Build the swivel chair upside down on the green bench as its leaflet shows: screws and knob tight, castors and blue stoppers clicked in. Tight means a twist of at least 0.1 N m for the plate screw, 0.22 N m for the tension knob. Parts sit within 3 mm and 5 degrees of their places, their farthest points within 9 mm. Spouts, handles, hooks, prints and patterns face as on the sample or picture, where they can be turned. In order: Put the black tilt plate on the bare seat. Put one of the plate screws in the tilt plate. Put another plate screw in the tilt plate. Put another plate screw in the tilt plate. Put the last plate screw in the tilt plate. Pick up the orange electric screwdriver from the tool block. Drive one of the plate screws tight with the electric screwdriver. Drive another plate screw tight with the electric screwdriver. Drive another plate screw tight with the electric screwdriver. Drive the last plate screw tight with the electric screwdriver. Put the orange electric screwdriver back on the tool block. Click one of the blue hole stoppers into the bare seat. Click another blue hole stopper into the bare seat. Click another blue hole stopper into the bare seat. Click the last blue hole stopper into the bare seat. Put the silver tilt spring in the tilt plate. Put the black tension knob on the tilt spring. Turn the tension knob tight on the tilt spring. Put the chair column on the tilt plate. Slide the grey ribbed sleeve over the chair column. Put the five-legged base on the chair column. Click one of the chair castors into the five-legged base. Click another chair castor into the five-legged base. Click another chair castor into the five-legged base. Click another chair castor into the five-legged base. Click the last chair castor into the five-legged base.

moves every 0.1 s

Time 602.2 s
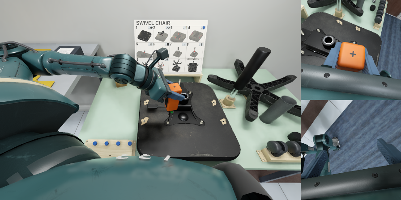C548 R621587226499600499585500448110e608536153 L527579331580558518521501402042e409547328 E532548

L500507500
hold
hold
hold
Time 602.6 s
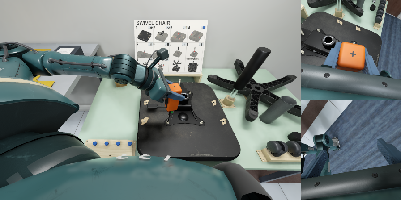C548 R621587226499600499585500448110e608536153 L527579331580558518521502402042e409547328 E532548

hold
L499507500
hold
hold
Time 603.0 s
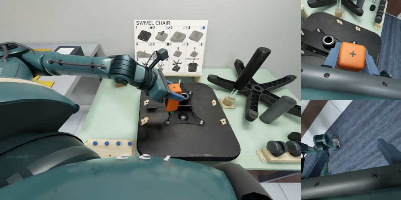C548 R621587226499600499585500448110e608536153 L527579331580557518521502402042e409547328 E532548

L500507501
hold
hold
hold
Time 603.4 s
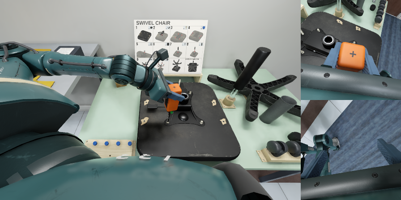C548 R621587226499600499585500448110e608536153 L527579331580558518521501402042e409547328 E532548

hold
hold
hold
L499506500
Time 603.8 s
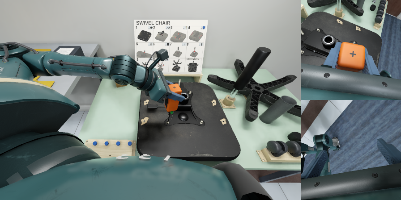C548 R621587226499600499585500448110e608536152 L527580331580558518521501402042e409548328 E532548

hold
hold
hold
hold
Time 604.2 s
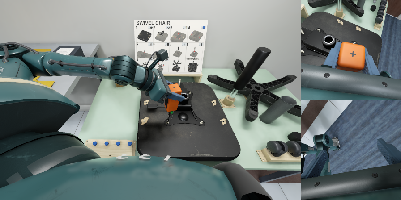C548 R621587226499600499585500448110e608536153 L527580331580557519522501403042e409548328 E532548

hold
L500507499
L500507499
hold
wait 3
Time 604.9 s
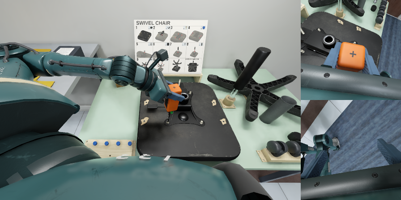C548 R621587226499600499585500448110e608536153 L527580331580557519523501403042e409548328 E532548

hold
hold
L500505500500499501500
L499501501500497501500
L499498501500497501500
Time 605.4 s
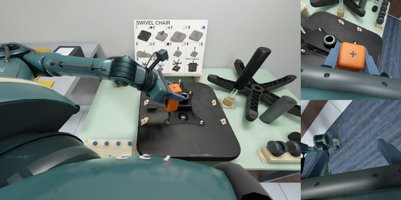C548 R621587226499600499585500448110e608536152 L527580331579557521525501403042e409548328 E532548

L501492500
L506481499500499501500
L515473499500498500500
L532481501500496500500
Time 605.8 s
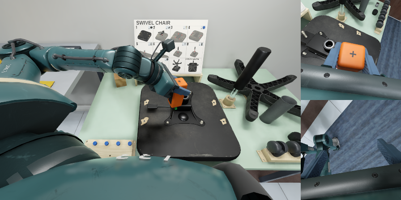C548 R621587226499600499585500448110e608536152 L532572331578558524528501404042e414547331 E532548

L548493501500495500500
L555499500500494499500
L554499500500494499500
L551500500500494500500
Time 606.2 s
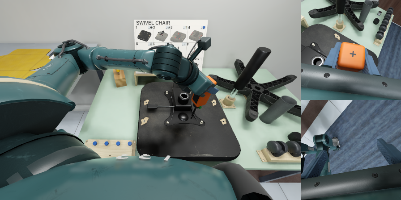C548 R621587226499600499585500448110e608536152 L555571331576558530536501407042e441552341 E532548

L545503500501495500500
L529508500501497500500
L513511500500498499500
L504509500
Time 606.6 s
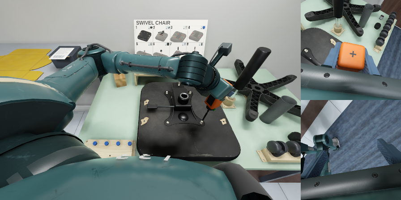C548 R621587226499600499585500448110e608536152 L566575331575558534541501409042e456555342 E532548

L501503500500500500500
hold
hold
L499502501
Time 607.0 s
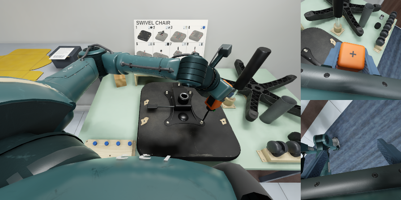C548 R621587226499600499585500448110e608536152 L566575331574558533540501408042e457555342 E532548

L499505502
L499507502
L500507500
L500507500
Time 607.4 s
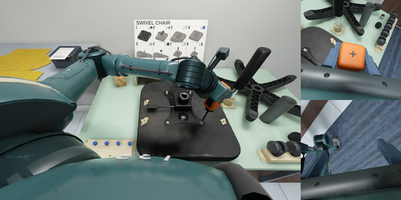C548 R621587226499600499585500448110e608536152 L566577332575557534540501408042e456557341 E532548

L500509500
hold
L500510501
hold
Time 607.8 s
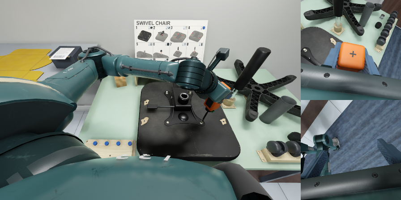C548 R621587226499600499585500448110e609536153 L566578332575557534540501408042e456557342 E532548

hold
hold
L500510501
hold
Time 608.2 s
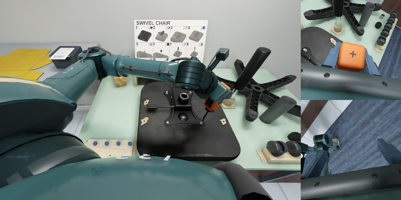C548 R621587226499600499585500447110e609536153 L566578332575557534540501408042e456557342 E532548

hold
hold
hold
hold
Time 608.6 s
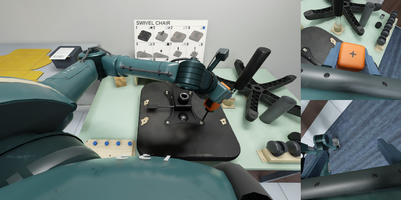C548 R621587226499600499585500447110e609536153 L566578332575557534540501408042e456557341 E532548

L500509501
hold
L500509501
hold
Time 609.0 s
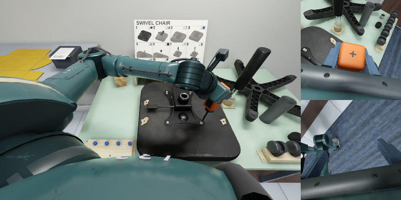C548 R621587226499600499585500448110e609536153 L566578332575557534540501408042e456557341 E532548

hold
L500509501
hold
hold
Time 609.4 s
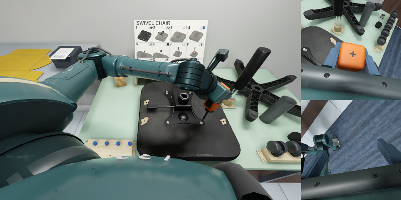C548 R621587226499600499585500448110e609536153 L566578332575557534540501408042e456557341 E532548

hold
L500509500
hold
hold
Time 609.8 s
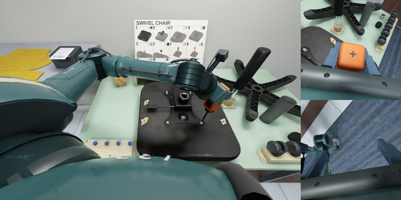C548 R621587226499600499585500448110e609536153 L566579332575557534540501408042e456557341 E532548

hold
hold
hold
L500508501
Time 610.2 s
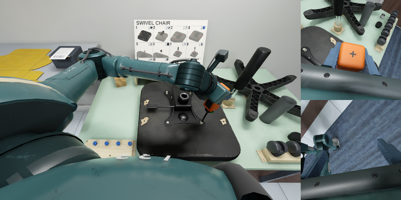C548 R621587226499600499585500448110e609536153 L566579332575557534540501408042e456557341 E532548

hold
L500508501
hold
hold
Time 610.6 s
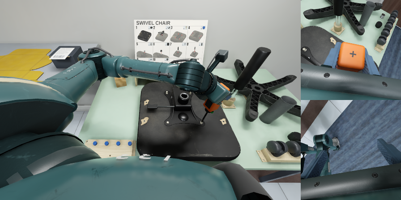C548 R621587226499600499585500448110e609536153 L566579332575557534540501408042e456557341 E532548

L500508500
hold
hold
L500508501
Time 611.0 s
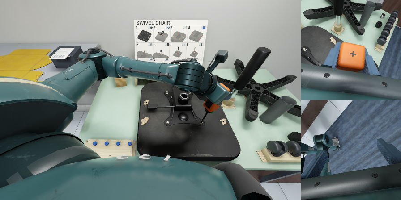C548 R621587226499600499585500448110e609536153 L566579332575557534540501408042e456558341 E532548

hold
hold
hold
L500508500
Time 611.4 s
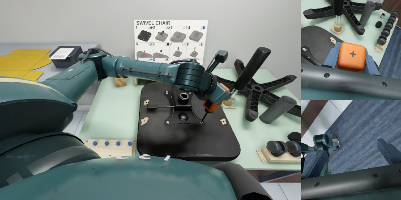C548 R621587226499600499585500448110e609536153 L566579332575557534540501408042e456558341 E532548

hold
hold
hold
L500508501
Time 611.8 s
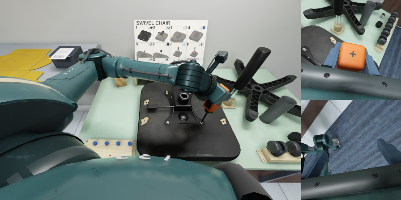C548 R621587226499600499585500448110e608536152 L566580332575557534540501408042e456558341 E532548

hold
hold
hold
hold
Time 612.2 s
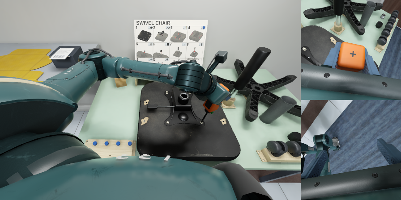C548 R621587226499600499585500448110e609536153 L566580332575557534541501409042e456558341 E532548

L500508500
hold
hold
hold
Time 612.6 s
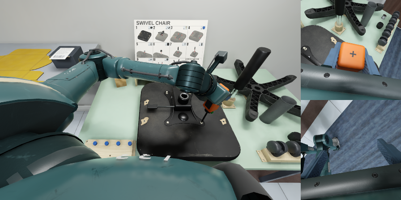C548 R621587226499600499585500448110e609536153 L566580332574557535542501409042e456558341 E532548

hold
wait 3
L500507500500500501500
L500505500500499501500
L499504501500498500500
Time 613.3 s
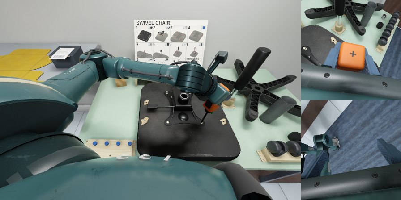C548 R621587226499600499585500448110e608536152 L566580332574557535542501409042e457558341 E532548

L499501501500498500500
L500498501500498501500
L500493501
L499481506501499500500
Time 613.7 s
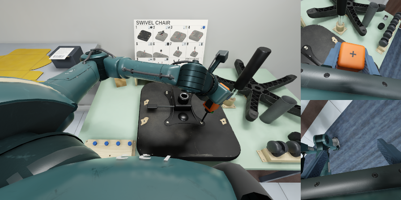C548 R621587226499600499585500448110e608536152 L566579332573558537545501411042e457557341 E532548

L498473513501498500500
L498481531500494500500
L497493546500492500500
L495499554500491499500
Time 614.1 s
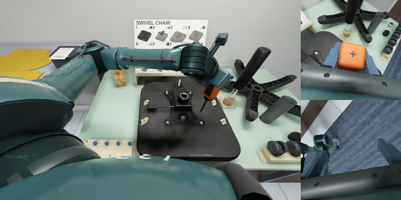C548 R621587226499600499585500448110e608536152 L565571345570558543551501414042e456553342 E532548

L495499555500490499500
L496499554500490500500
L495499554500490500500
L495500550500491500500
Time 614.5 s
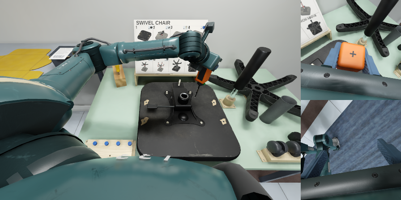C548 R621587226499600499585500448110e608536152 L563571369563557552563501423042e454551342 E532548

L496502543501492500500
L498507527501495500500
L499511512
L500508503
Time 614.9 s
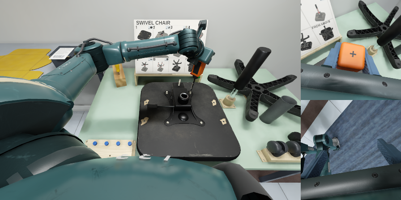C548 R621587226499600499585500448110e608536152 L562575382559557557569501428042e455552342 E532548

L500502500
hold
hold
L500501500500499500500
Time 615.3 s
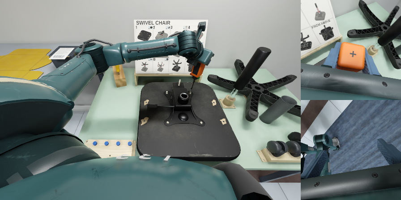C548 R621587226499600499585500447110e608536152 L562575382559557557569501428042e455552342 E532548

L500503500
L501506499
L500507499
L500507500
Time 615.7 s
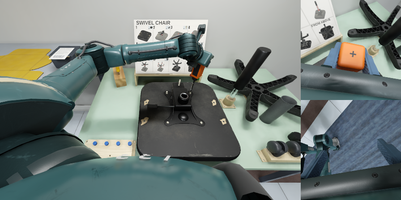C548 R621587226499600499585500448110e608536152 L562577382558557558570502428042e456554342 E532548

L500508500
L500509500
hold
hold
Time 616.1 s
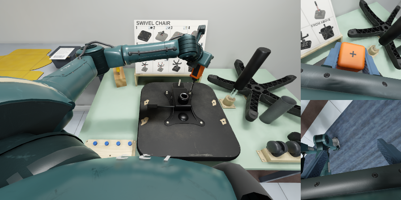C548 R621587226499600499585500448110e609536153 L562577382559557558570502428042e456554342 E532548

hold
hold
hold
L500509500
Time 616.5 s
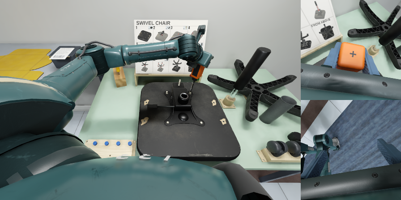C548 R621587226499600499585500448110e609536153 L562577382558557558570502428042e456554342 E532548

hold
hold
L500509501
hold
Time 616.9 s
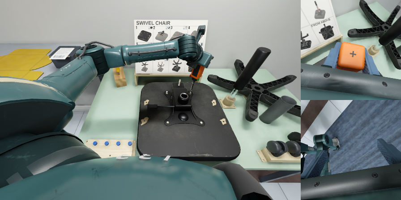C548 R621587226499600499585500448110e609536153 L562578382558557558570502428042e456554342 E532548

hold
L500509500
hold
hold
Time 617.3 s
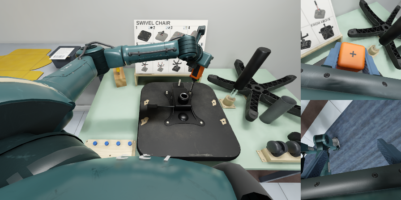C548 R621587226499600499585500448110e609536153 L562578382559556558570502428042e456554342 E532548

hold
L500509501
hold
hold
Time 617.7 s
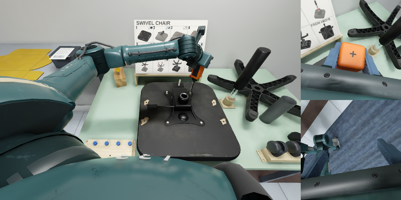C548 R621587226499600499585500448110e609536153 L562578382559557558570502428042e456554342 E532548

hold
hold
L500509500
hold
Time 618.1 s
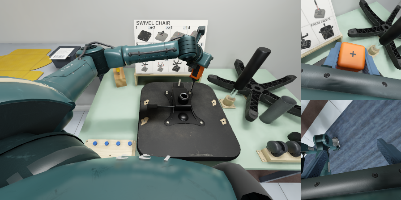C548 R621587226499600499585500448110e609536153 L562578382559557558570502428042e456554342 E532548

hold
hold
hold
hold
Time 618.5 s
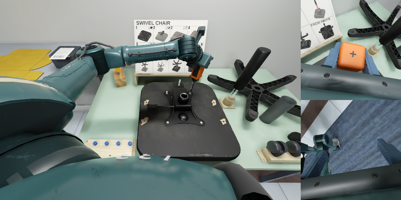C548 R621587226499600499585500448110e609536153 L562578382559557558570502428042e456554342 E532548

hold
hold
hold
L499508500
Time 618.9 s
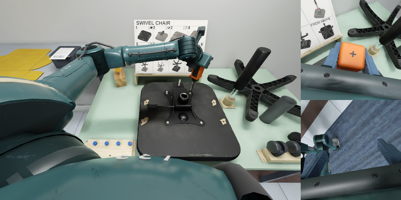C548 R621587226499600499585500448110e608536153 L562579382558557558570502428042e456554342 E532548

hold
L500508500
hold
L500509500
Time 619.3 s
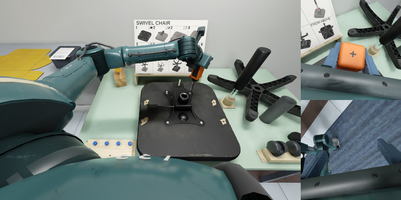C548 R621587226499600499585500448110e608536153 L562579382559556558570502428042e456554342 E532548

hold
hold
hold
hold
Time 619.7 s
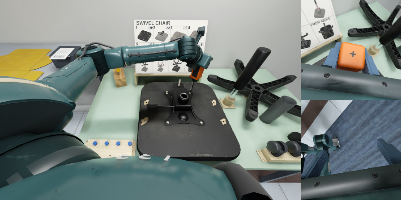C548 R621587226499600499585500448110e608536153 L562579382559556558570502428042e456555342 E532548

hold
hold
hold
hold
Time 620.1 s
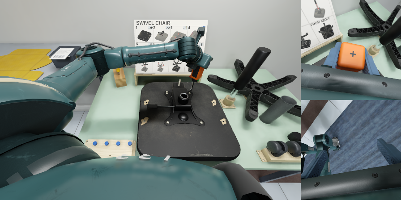C548 R621587226499600499585500448110e608536153 L562579382559556558570502428042e456555342 E532548

L500508501
hold
L500508500
hold
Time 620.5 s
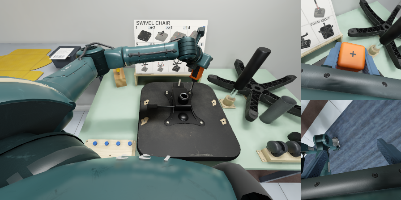C548 R621587226499600499585500448110e608536153 L562579382559557558570502428042e456555342 E532548

L500508500
hold
hold
L500508500
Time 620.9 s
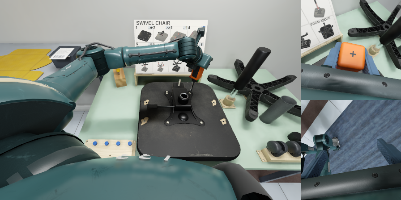C548 R621587226499600499585500448110e608536153 L562579382558557558570502428042e456555342 E532548

hold
hold
L499508500
hold
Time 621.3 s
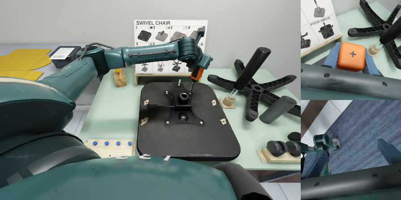C548 R621587226499600499585500448110e608536153 L562579382559556558570502428042e456555342 E532548

hold
L500508500
hold
hold
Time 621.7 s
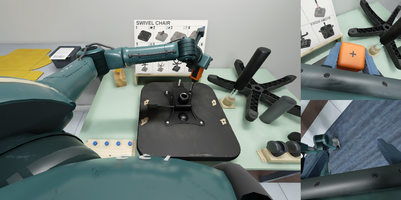C548 R621587226499600499585500448110e608536153 L562579382558556559570502429042e456555342 E532548

hold
hold
hold
L501508500
